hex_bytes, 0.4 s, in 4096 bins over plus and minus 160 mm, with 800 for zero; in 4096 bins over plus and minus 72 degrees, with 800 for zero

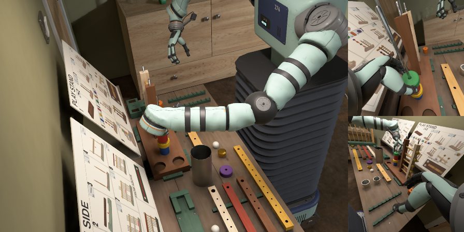R -27 689 1195, 39 86 -34, -67 1 -74, 55, tips 13 5 104, 18 73 105, 3 73 105. L -114 734 817, 30 90 33, 73 1 -68, 38, tips 12 -10 105, 18 -61 106, 3 -60 105. Base. Camera 882, -6 64 77, 100 9 0

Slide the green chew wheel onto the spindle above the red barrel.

71DA088F87FC6418085388008008008008008008008008007EA7FD7E880080080070C7F883F7FF8037B78018007C9802800800800
